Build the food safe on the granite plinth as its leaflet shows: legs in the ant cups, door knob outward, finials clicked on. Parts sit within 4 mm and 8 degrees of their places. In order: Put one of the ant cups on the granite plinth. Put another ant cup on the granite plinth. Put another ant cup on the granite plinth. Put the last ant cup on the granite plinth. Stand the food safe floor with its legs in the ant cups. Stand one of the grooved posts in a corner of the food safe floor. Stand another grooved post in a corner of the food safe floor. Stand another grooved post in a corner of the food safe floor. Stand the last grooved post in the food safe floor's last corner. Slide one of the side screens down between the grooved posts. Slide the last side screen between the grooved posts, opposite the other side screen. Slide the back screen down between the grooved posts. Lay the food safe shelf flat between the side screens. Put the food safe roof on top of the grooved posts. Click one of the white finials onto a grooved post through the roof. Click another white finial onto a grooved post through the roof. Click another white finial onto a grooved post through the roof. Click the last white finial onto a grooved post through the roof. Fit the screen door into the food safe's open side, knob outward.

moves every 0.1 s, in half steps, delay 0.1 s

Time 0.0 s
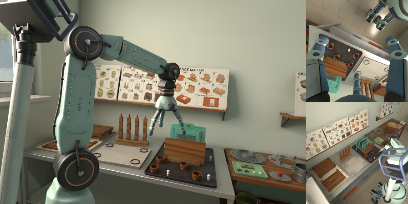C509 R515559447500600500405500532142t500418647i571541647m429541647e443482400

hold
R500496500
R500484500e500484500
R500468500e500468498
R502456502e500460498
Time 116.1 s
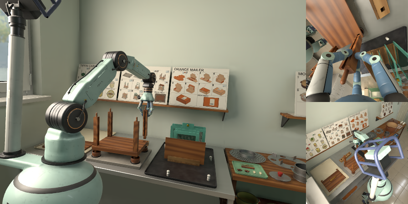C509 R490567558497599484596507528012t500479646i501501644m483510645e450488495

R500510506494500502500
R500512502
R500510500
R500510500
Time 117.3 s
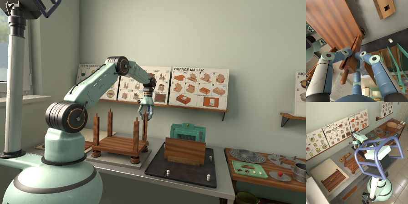C509 R490574559496598481596509528013t500479646i501501644m483510645e451492498

R500512500
R500512500t500518491i492495495m518481486
R500508500
hold
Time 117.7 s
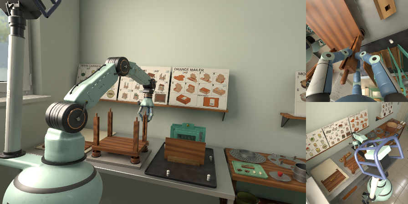C509 R490576559496598481596509528012t500479646i501501644m483510645e452492499

hold
R500500500
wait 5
Rt500510495i495497497m511490493
Rt500501500i499500500m501499500
Rt500498500i502501500m498501500
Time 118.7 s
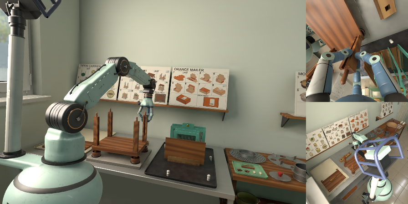C509 R490576559496598481596509528014t500478646i502501645m483511646e452492499

Rt500496500i504502500m497502500
Rt500491500i514508501m492504500
Rt500483500i526515501m486508500
Rt500489501i523514502m489506501
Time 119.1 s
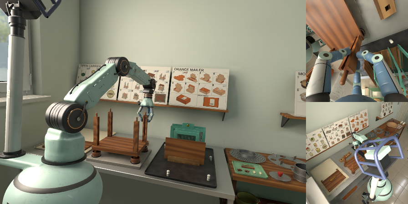C509 R490576559496598481596509528034t500468646i513507645m475515646e452492499

Rt500498500m495502500
Ri507504501
Rt500503500m501499500
hold
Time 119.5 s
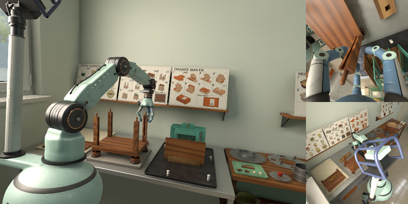C509 R490576559496598481596509528052t500466646i529517647m470517646e452492499

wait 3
R500490500t500499500i502501500m499501500
R500472500
R500452500
R500436500
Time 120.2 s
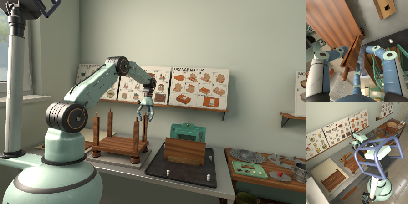C509 R490572559496598481596509528054t500465646i530517647m470518646e451491498

R500430500
R500428502
R500438502
R500456500
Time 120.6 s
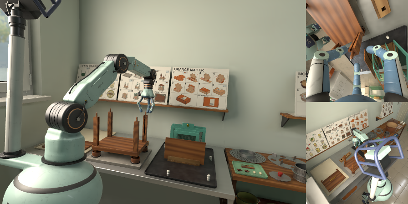C509 R490556560496598481596509528054t500465646i530518647m469518646e450488496

R502474500
hold
R500498500
hold
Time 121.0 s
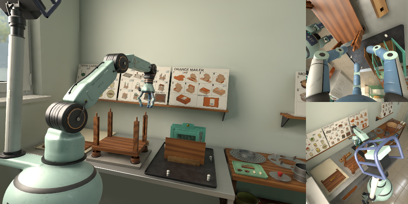C509 R490551559496598481596509528054t500465646i530518647m469518646e450488496

hold
B500499500
B500496500
B500491500
B500486500
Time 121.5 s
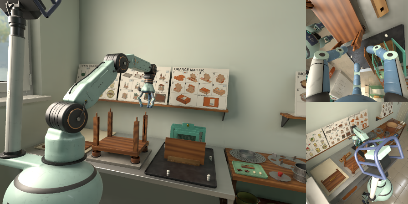C509 R491551559496598481596509528054t500465646i530518647m469518646e452488495

B500481500
B500477500
B500473499
B500470499
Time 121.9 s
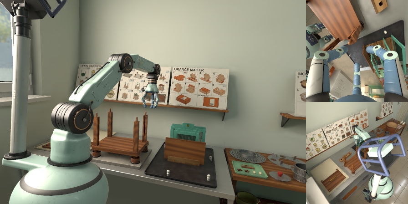C509 R500551557496598481596509528054t500465646i530518647m469518646e462488493

B500468500
B499466500
B499465500
B500464500
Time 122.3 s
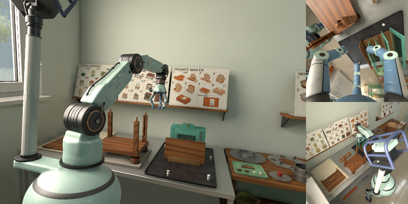C509 R514551553496598481596509527054t500465646i530518647m469518646e476488489

B500463500
B500465499
B500466499
R498500500 B500468500
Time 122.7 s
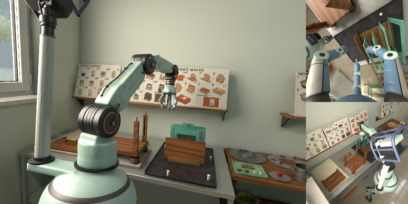C509 R530551549496598481596509527054t500465646i530518647m469518646e491488485

B500471500
B500475500
B500479500
B500483500
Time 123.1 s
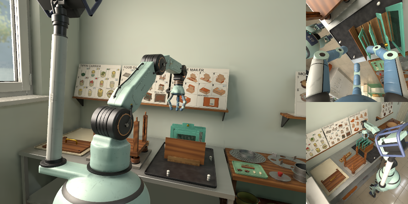C509 R542551545496598481596509527054t500465646i530518647m469518646e502488482

B500488500
B500493500
hold
hold
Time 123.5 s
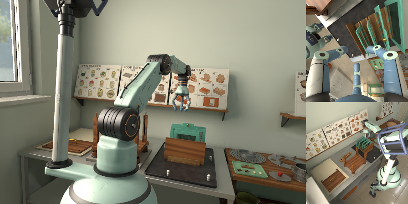C509 R546551544496598481596509527054t500465646i530518647m469518646e506488481

hold
hold
hold
R504506496504480504500t500507500i494496500m506497500
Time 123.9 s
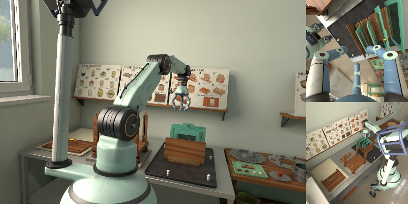C509 R546551544496598481596509527054t500465646i530518647m469518646e506488481

R506514492506458506500t500512500i490494500m510494500
R510518490508442508500t500512500i489494500m510494500
R512520491510434508500t500505500i493496500
R513524489510432508500t500505499i493496498m506496498
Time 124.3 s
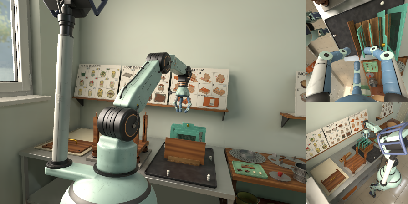C509 R548555543497599484580512559033t500476647i521512647m478513647e506485478

R511522488510432508500t500503500i497498500m504498500
R511522488510430506500t500505498i494497497m506497498
R513522489510430506500t500510496i487493494m512493494
R513522489510428504500t500502499i497498499m502499499
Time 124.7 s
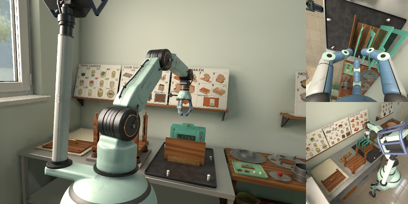C509 R550560541498600490539510592021t500481645i516509645m484510645e506482475

R513524489510430502500t500506498i493496497m507496497
R513524489508428502500t500497502i503502503m497502503
R513522489508428502500t500496502i507504503m495503503
R511522488508430500500t500494503
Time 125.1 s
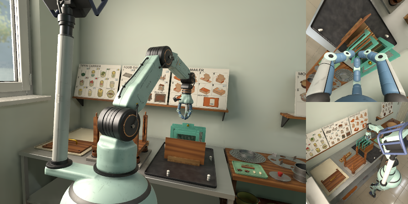C509 R553565538499600496485504599011t500485644i510506644m489507644e506480472

R511524488508430498500
R510528490508436498500m498501501
R510532492506444498500
R508536494504462498500
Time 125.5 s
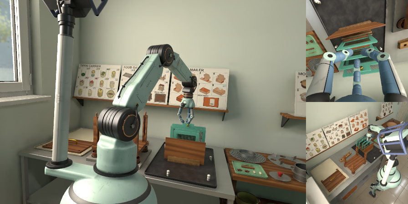C509 R556571536500600502439498579023t500480647i517510646m483510646e507479470

R502534498502484498500
R500520500500496500500
hold
hold
